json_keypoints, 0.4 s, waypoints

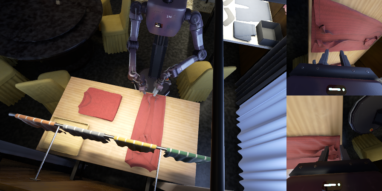R 515 -46 882, 0 24 -97, -100 0 0, 36. L 540 42 917, 50 -25 -83, 86 23 45, 36. Base. Camera 1260 28 2265, -45 -5 -89, -20 98 4
{"right": {"points": [515.2, -75.3, 998.2, 543.1, -46.3, 881.8, 487.3, -46.1, 881.8]}, "left": {"points": [480.3, 72.1, 1016.8, 564.4, 48.1, 930.1, 516.1, 35.1, 904.9]}, "base": [0.0, 0.0, 0.000]}

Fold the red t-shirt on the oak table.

{"right": {"points": [516.0, -75.1, 998.8, 543.9, -46.2, 882.4, 488.1, -46.0, 882.5]}, "left": {"points": [534.2, 117.1, 1027.5, 605.0, 105.7, 927.2, 553.5, 95.5, 907.7]}}
